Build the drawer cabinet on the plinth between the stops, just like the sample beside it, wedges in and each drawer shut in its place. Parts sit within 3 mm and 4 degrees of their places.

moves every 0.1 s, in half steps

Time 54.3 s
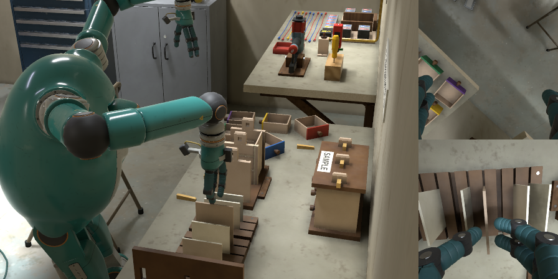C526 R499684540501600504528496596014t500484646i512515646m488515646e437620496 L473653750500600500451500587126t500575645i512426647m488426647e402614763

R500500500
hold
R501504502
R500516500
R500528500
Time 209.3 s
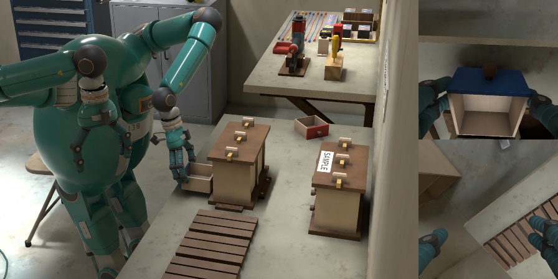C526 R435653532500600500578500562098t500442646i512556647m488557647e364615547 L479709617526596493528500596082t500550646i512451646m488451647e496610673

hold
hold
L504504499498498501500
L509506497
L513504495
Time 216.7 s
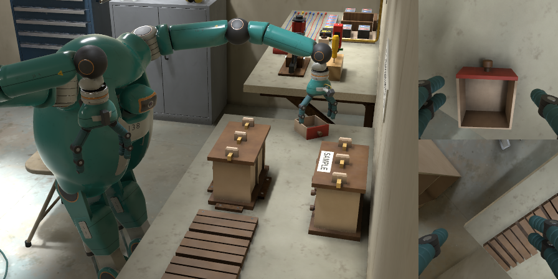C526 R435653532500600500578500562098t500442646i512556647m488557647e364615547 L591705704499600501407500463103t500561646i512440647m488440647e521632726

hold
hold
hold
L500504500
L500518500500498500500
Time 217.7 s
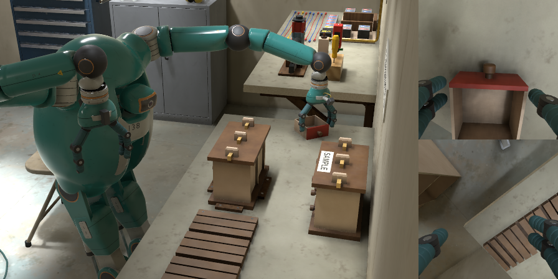C526 R435653532500600500578500562098t500442646i512556647m488557647e364615547 L591713704499600500407499462094t500555646i512445647m488444647e522638726

Li500512500m500511500
L500502500t500506500i500501500m500499500
Lt500494501i500508501m500507501
Lt500479500i500517500m500516500
Lt500469497i500524498m500524498
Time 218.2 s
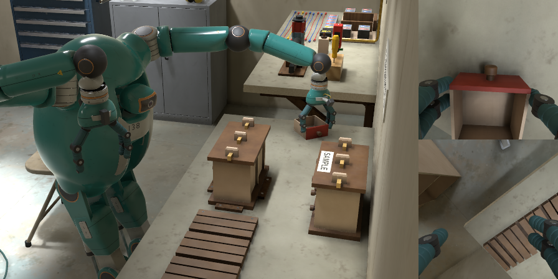C526 R435653532500600500578500562098t500442646i512556647m488557647e364614547 L591714704499600500407499462084t500553646i512451647m488451647e522638726

hold
Lt500467494i500528496m500527496
hold
L498496501t500467495
L492482501500504500500
L479466501500508500500
L456466503500518500500e489434553
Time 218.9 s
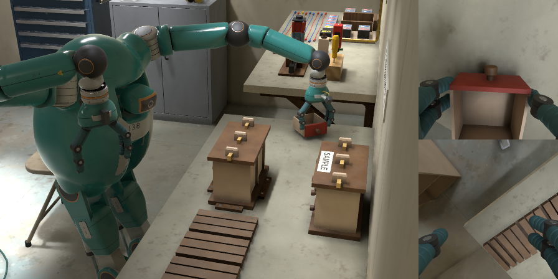C526 R435653532500600500578500562098t500442646i512556647m488557647e364614547 L589710704500600500406500465082t500552645i512452647m488452647e521633730

L437474503500528500500
L423478504500534500500
L407478501501540502500
L392476496501546502500e465444570
L383480486501554502500e466452559
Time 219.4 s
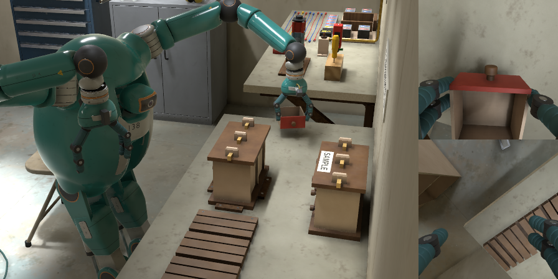C526 R435653532500600500578500562098t500442646i512556647m488557647e364614547 L566703704500600500400500498082t500552645i512452647m488452647e514616749

L377486476501560502500e472468546
L377492463501564502500e479478531
L380498455501566502500e489484510
L382504449501566502500e497486492
L383508444501564502500e504486475
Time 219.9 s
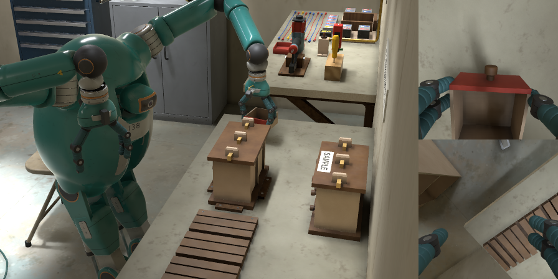C526 R435653532500600500578500562098t500442646i512556647m488557647e364614547 L534702694501600500417500555082t500552645i512452647m488452647e509609755

L386510441501564502500e511488458
L387510438501564502500e515490446
L387514438501566502500e518494432
L391512437499566503500e516494418
L393510432499564503500e514496402
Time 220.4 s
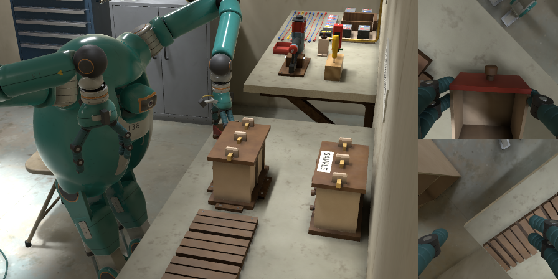C526 R435653532500600500578500562098t500442646i512556647m488557647e364614547 L506704679500600501459500591082t500552645i512452647m488452647e513606739

L400508423501564502500e510502386
L419508410501562502500e503508378
L441506400498556501500e492510382
L468504399498544501500e490516400
L493502407498532501500e490520423
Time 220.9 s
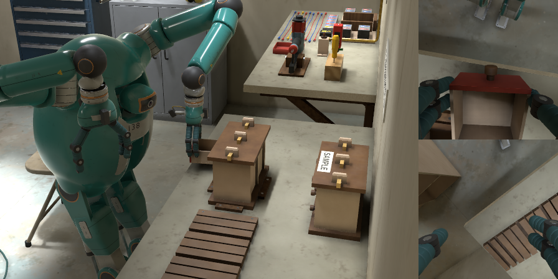C526 R435653532500600500578500562098t500442646i512556647m488557647e364614547 L484707652500600501518499598082t500552645i512452647m488452647e513608707

L512506432500520500500
L522508460498510501500
L516508484
hold
hold
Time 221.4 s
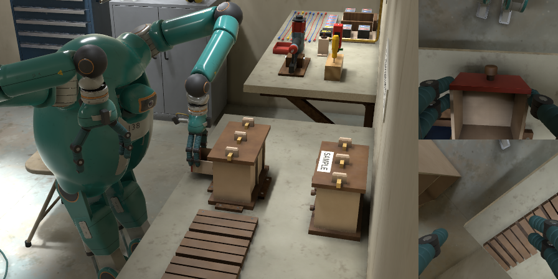C526 R435653532500600500578500562098t500442646i512556647m488557647e364614547 L487708642499600500528500596082t500552645i512452647m488452647e513612701

hold
L504504499
L507508495499498498500
L511508494
L513504495
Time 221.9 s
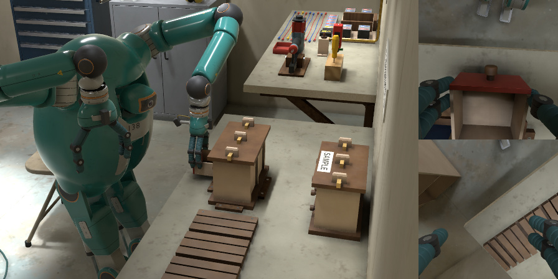C526 R435653532500600500578500562098t500442646i512556647m488557647e364614547 L489710641500600500527500596082t500552645i512452647m488452647e513613700

L518500496
L521498495
L525500491
L528502490
L529500492
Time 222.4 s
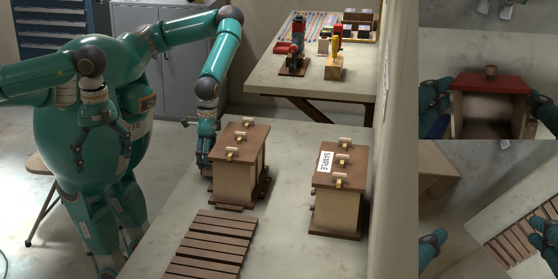C526 R435653532500600500578500562098t500442646i512556647m488557647e364614547 L495710639500600500527500596082t500552645i512452647m488452647e514615701

L527500493
L519502493498500494500
L511504496497500491500e494490494
L504502499497500492500
hold
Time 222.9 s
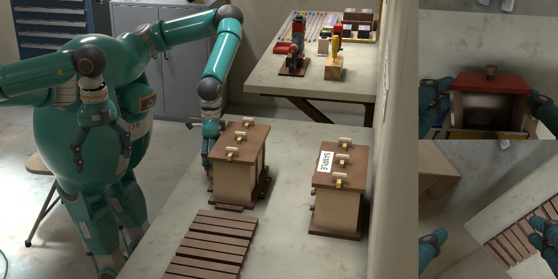C526 R435653532501600500578499562098t500442646i512556647m488557647e364614547 L499710638504600498527501596082t500552645i512452647m488452647e514614701

hold
hold
Lt500474498i500521498m500520498
Lt500491500i500507500m500507500
Lt500501500i500499500m500499500
Lt500502500i500498500m500498500
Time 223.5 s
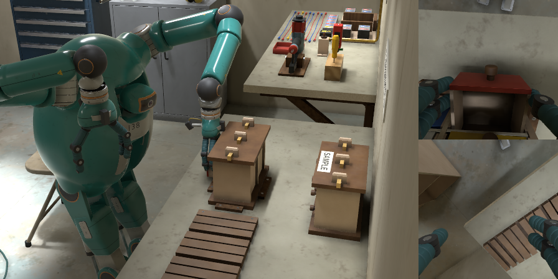C526 R435653532500600500578500562098t500442646i512556647m488557647e364614547 L499710638505600498527501596085t500554645i512451647m488451647e514614701

Lt500503500i500497500m500497500
Lt500503500i500496500m500496500
Lt500505500i500493500m500493500
Lt500503500m500495500
Lt500501500
